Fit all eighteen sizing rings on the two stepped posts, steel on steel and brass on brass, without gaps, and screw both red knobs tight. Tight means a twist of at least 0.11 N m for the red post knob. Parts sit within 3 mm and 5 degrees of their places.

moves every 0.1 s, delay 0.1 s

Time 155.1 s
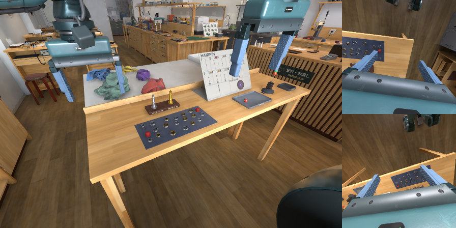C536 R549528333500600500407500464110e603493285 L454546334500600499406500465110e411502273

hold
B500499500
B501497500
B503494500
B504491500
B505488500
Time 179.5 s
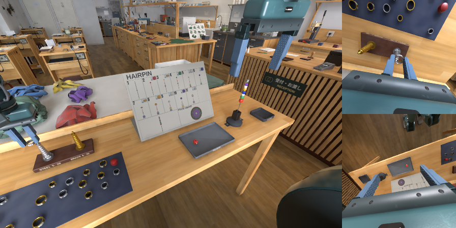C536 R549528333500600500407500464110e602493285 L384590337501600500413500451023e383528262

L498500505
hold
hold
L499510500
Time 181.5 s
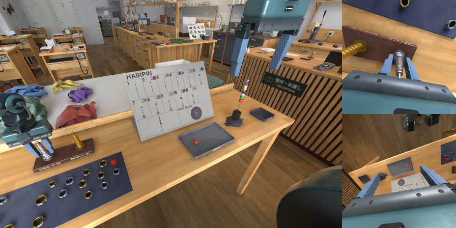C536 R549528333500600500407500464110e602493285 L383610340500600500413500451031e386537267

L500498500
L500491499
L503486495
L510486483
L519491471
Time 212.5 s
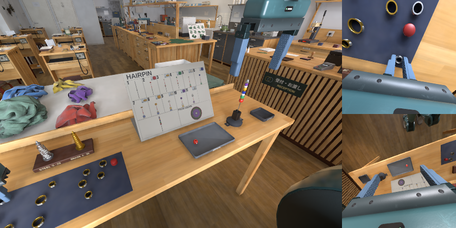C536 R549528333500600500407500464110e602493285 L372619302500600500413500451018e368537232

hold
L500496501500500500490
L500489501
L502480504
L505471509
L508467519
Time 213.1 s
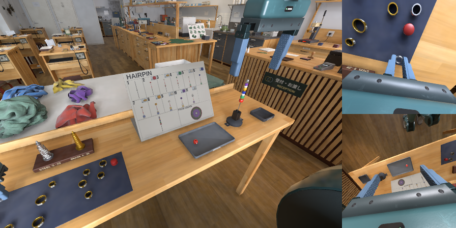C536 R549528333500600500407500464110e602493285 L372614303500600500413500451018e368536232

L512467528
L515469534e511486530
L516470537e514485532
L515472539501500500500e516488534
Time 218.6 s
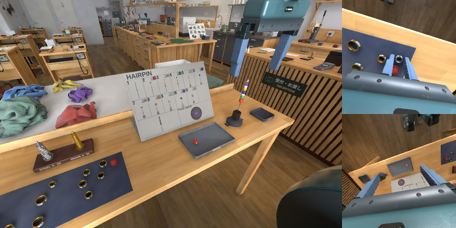C536 R549528333500600500407500464110e602493285 L383619277500600500413500451026e366540208

hold
L500499500500500500486
hold
hold
hold
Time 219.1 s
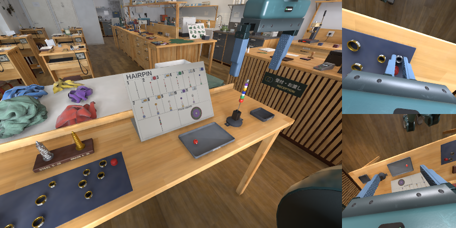C536 R549528333500600500407500464110e602493285 L383619277500600500413500451018e366540208

hold
L500500500500500500492
L500496500
L500488501
L501478508
L501471519
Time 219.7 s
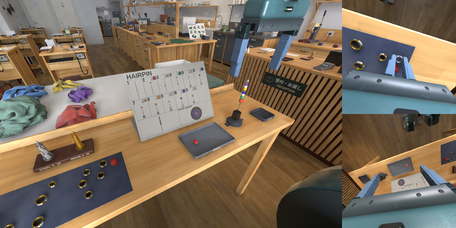C536 R549528333500600500407500464110e603493285 L383616278500600500413500451017e366539207

L501470532e500483530
L501474544
L501477551
L501479553
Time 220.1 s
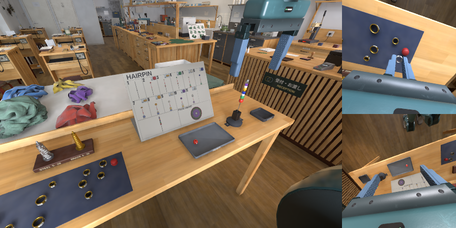C536 R549528333500600500407500464110e602493285 L384604292500600499413500451017e366534218

L501478553
L502478553
L501479553
L500482554
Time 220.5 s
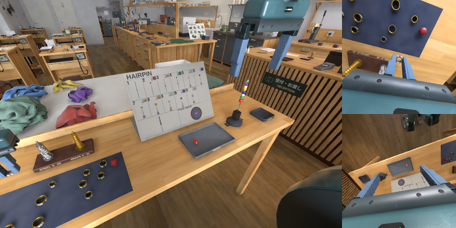C536 R549528333500600500407500464110e602493285 L385595315501600499413500451017e371529239

L498486551e525494546
L496492545
L494496536501500501500
L494499525
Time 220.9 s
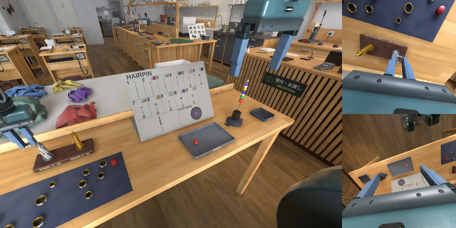C536 R549528333500600500407500464110e602493285 L384590335501600499413500451017e381527258

L495501514
L498500506
hold
hold
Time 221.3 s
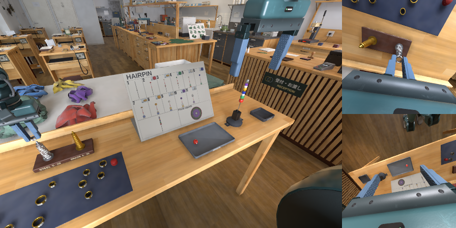C536 R549528333500600500407500464110e602493285 L383590340500600500413500451017e386529265

hold
L499507499
L499514499
L499517500
L499515501
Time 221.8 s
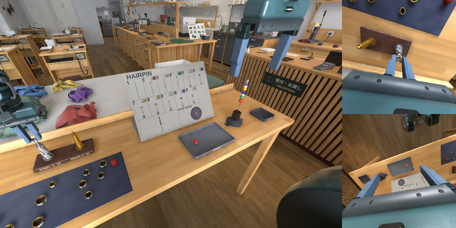C536 R549528333500600500407500464110e602493285 L383593340500600500413500451017e386530265

L500512500
L500508500
L500504499
hold
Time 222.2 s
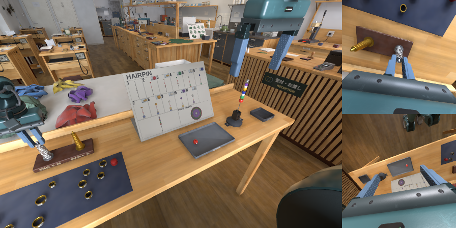C536 R549528333500600500407500464110e602493285 L383598340500600500413500451017e386532266

hold
L500501499500500500517
hold
hold
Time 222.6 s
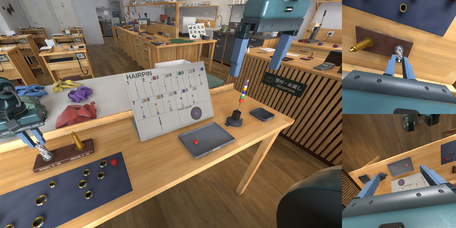C536 R549528333500600500407500464110e602493285 L383598340500600500413500451023e386532265

hold
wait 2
L500496500
L501489500
L505485493
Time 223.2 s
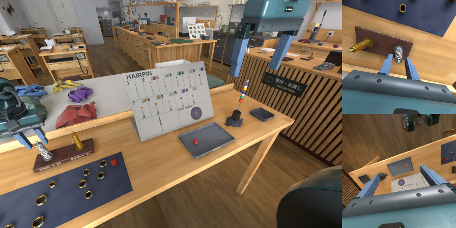C536 R549528333500600500407500464110e603493285 L383598340500600500413500451034e386532265

L510487482
L516493470
L521500462
L523509458
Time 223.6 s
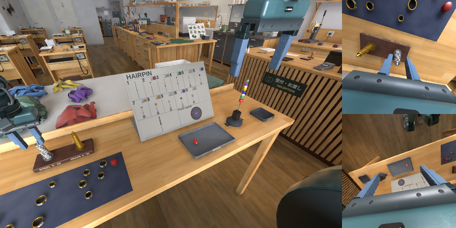C536 R549528333500600500407500464110e602493285 L387593333500600500413500451034e381528258

L521520459e484500470
L518528461
L517532462
L516531465
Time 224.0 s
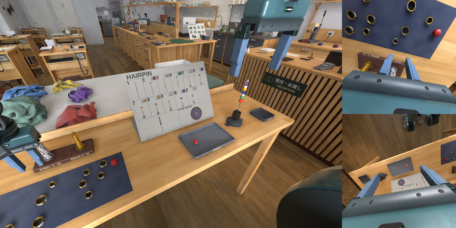C536 R549528333500600500407500464110e602493285 L395600316500600501413500451034e374528245

L513528471
L509523480
L505519489
L502512496
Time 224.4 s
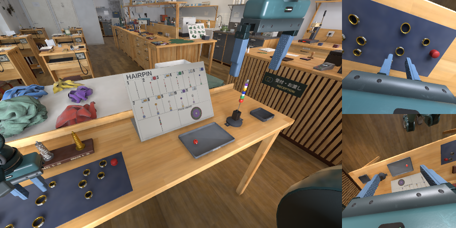C536 R549528333500600500407500464110e602493285 L400612304500600500413500451034e370533239

hold
hold
hold
L500506500
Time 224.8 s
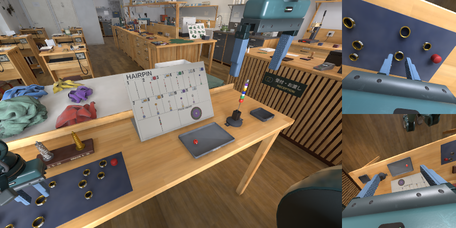C536 R549528333500600500407500464110e603493285 L401615303500600500413500451034e370534239

L500512499
L500512499
L500507500
L500503500
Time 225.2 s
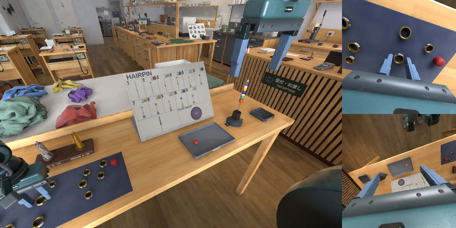C536 R549528333500600500407500464110e603493285 L401618303500600500413500451034e370535239

hold
hold
L500500500500500500486
hold
hold
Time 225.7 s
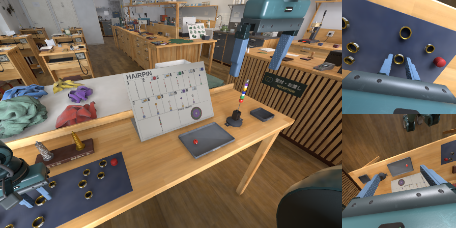C536 R549528333500600500407500464110e603493285 L401619303500600500413500451030e370536239

hold
L500499500
L500491500500500500492e501492500
L501482503e501490500
L503473512e504488507
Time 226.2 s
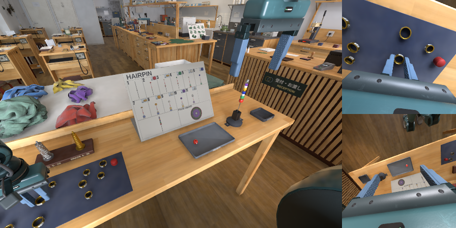C536 R549528333500600500407500464110e603493285 L401618302500600500413500451025e370535239

L504468523
L506467538
L508470546
L509472551
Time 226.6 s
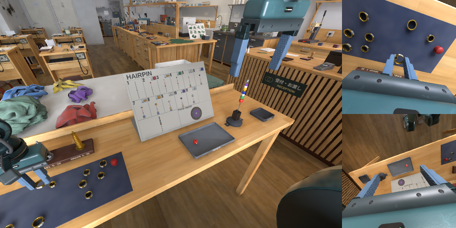C536 R549528333500600500407500464110e603493285 L403605312500600500413500451025e373530245

L509473552
L508475553
L506478553
L502485548
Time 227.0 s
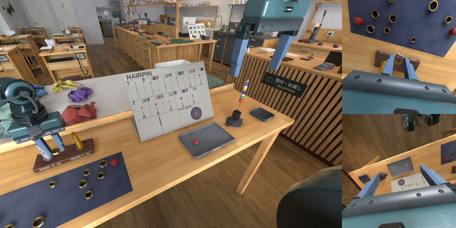C536 R549528333500600500407500464110e603493285 L406594333500600500413500452025e384527262

L499492542
L497498531
L497501520
L497501510
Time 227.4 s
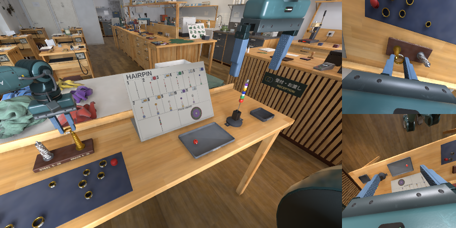C536 R549528333500600500407500464110e602493285 L407590351501600499412500452025e398529276

hold
L499500501
hold
hold
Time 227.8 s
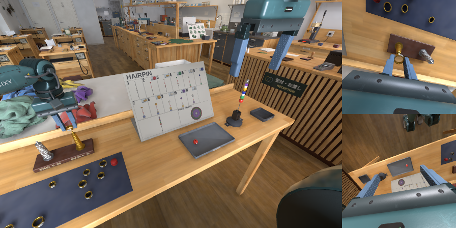C536 R549528333500600500407500464110e603493285 L407590353500600500413500451025e401530278

L502507498
L503516496
L502526497
L501532499
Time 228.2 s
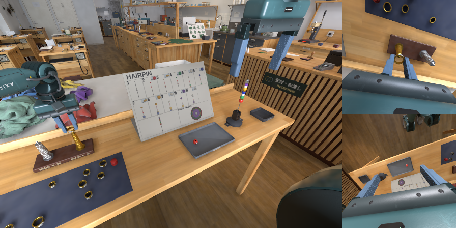C536 R549528333500600500407500464110e602493285 L407593353500600500413500452025e400532278

L500535500e501515503
L500534500e502514503
L500528500
L500522500
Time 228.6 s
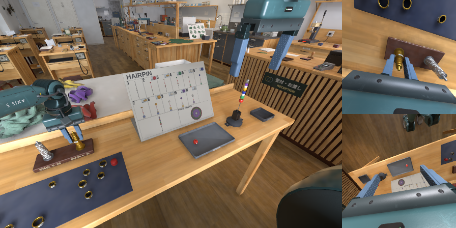C536 R549528333500600500407500464110e602493285 L408607352500600500413500451025e400538279

L500514500
L500509500
L500505500
hold
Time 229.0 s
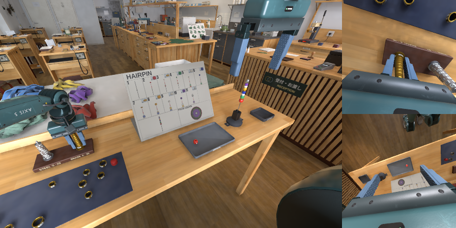C536 R549528333500600500407500464110e602493285 L408614352500600500413500451025e400541279

hold
L500501500500500500510
L500501500500500500508
hold
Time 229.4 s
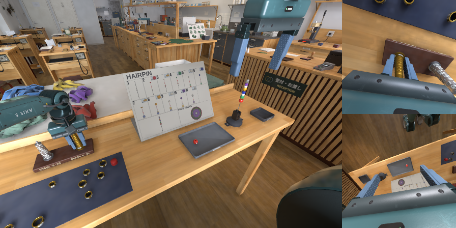C536 R549528333500600500407500464110e602493285 L408614352500600500413500451028e400541279

hold
L500496500
L500490500
L504485493
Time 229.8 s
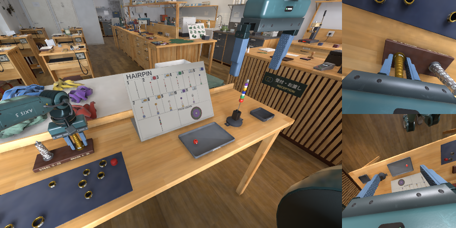C536 R549528333500600500407500464110e602493285 L408614352500600500413500451033e400541279

L511486482
L518490472500499500500
L526496466500497500500
L535501469499494500500
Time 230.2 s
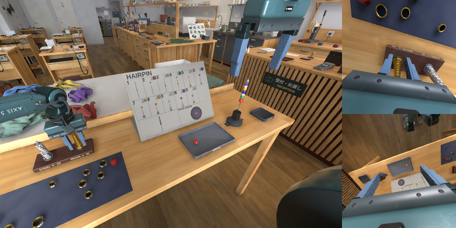C536 R549528333500600500407500464110e602493285 L412608346500600500413500451033e394536274

L544505478499492500500
L546507487500492500500e510493508
L541509493500492500500
L529510496500492499500
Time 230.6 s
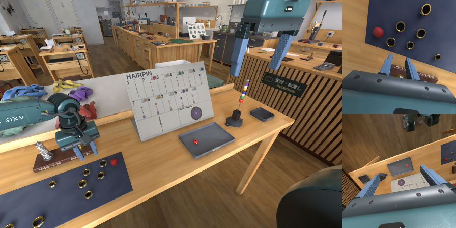C536 R549528333500600500407500464110e602493285 L428610336499600500418500443033e393532273

L516512498500493499500
L506510499
hold
L501501500500499500500
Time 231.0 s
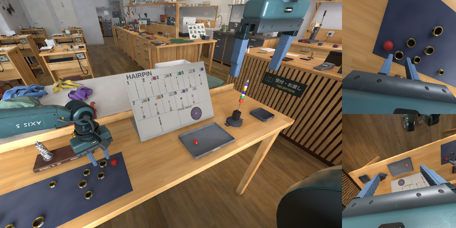C536 R549528333500600500407500464110e603493285 L436614334500600500424500435033e396533276

hold
L500500500
hold
L500503500
L500509500
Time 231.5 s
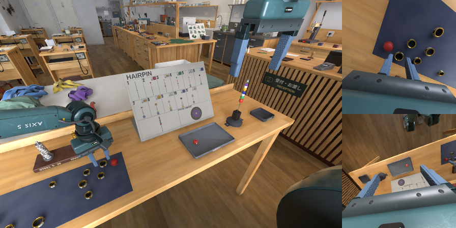C536 R549528333500600500407500464110e603493285 L437615334500600500424500435033e396534276

L500512500
L500510499
L500505499
L500502500
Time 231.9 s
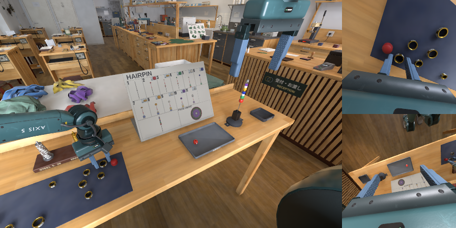C536 R549528333500600500407500464110e603493285 L437619334500600500424500435033e397536276

hold
L500500500
hold
L500500500500500500486
L500500500
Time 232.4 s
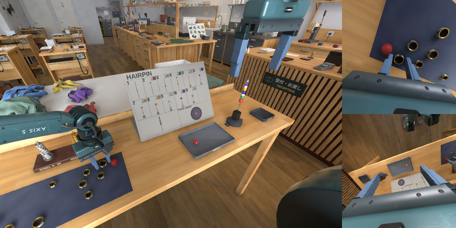C536 R549528333500600500407500464110e603493285 L437619334500600500424500435033e397536276

hold
hold
L500495500
L499487500500500500491
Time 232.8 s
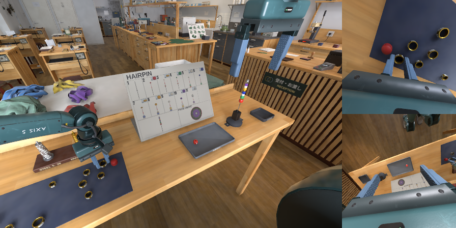C536 R549528333500600500407500464110e603493285 L437619334500600500424500435025e397536276

L495476502500501500500
L489468505500503500500
L479462510500504500500
L470460514499505500500
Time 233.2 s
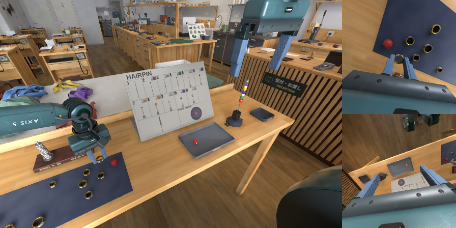C536 R549528333500600500407500464110e603493285 L434610335500600500423500436024e395532275

L464462518499506500500
L460465521500507500500
L462473523500507500500
L466484523500506500500
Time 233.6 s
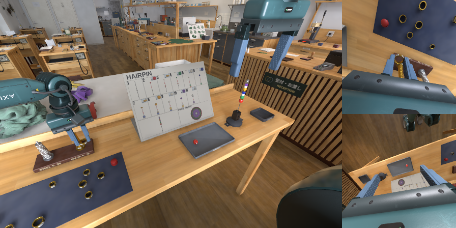C536 R549528333500600500407500464110e603493285 L420594343500600500418500443024e394528273

L473494521500506500500
L480499517500505501500
L489501510500504501500
L496501504
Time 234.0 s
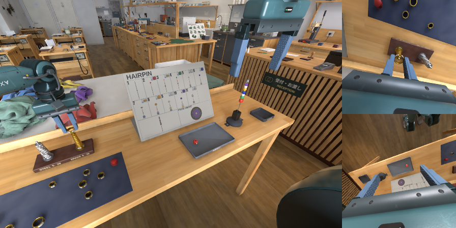C536 R549528333500600500407500464110e603493285 L409590351501600499413500450024e399530277

L499500501
hold
hold
L500507501
L500515501
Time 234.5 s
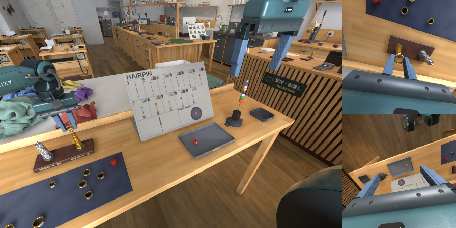C536 R549528333500600500407500464110e603493285 L407590352500600499412500452024e400530278

L500524500
L500529500
L499532500501500500500
L500532500
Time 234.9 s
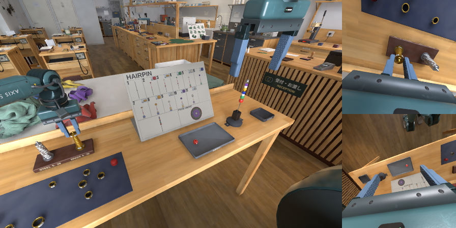C536 R549528333500600500407500464110e603493285 L408599352500600499413500452024e400535278

L500526500
L500519500e502507502
L500512500e502503502
L500507500
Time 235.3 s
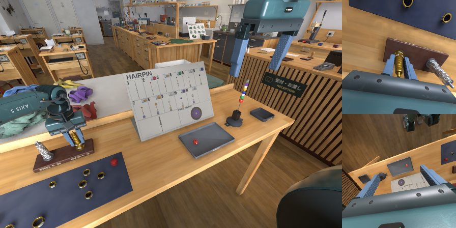C536 R549528333500600500407500464110e603493285 L408610352500600500412500452024e400540279

L500504500
hold
hold
L500501500500500500510
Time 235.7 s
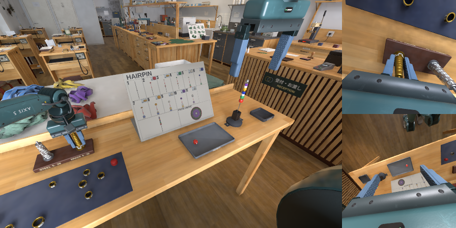C536 R549528333500600500407500464110e602493285 L407612352500600500413500452024e400540279

L500501500500500500508
hold
hold
L500496500
L500489500
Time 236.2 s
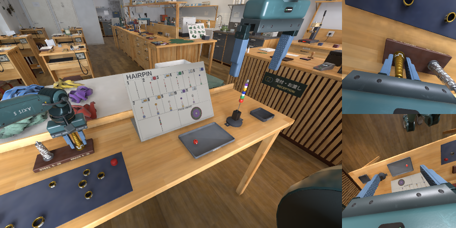C536 R549528333500600500407500464110e603493285 L408612352500600500412500452032e400541279

L505485492
L512487479
L516492465
L518496453
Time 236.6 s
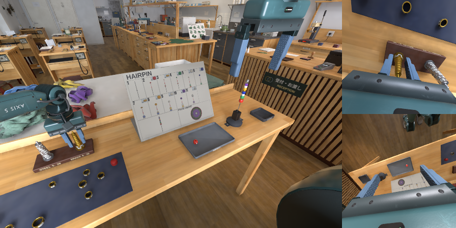C536 R549528333500600500407500464110e602493285 L410608349500600500412500452032e396536276

L513501446
L504504444e470490463
L496506443e472493461
L493507442e473495457
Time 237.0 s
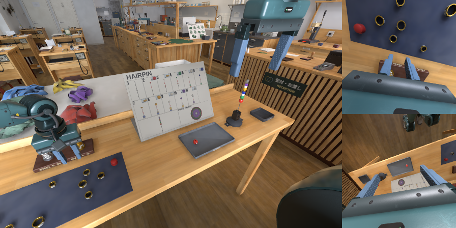C536 R549528333499600500407500464110e603493285 L414607328500600501412500452032e383531262

L493507441e476498456
L494506441
L494507446
L494508453
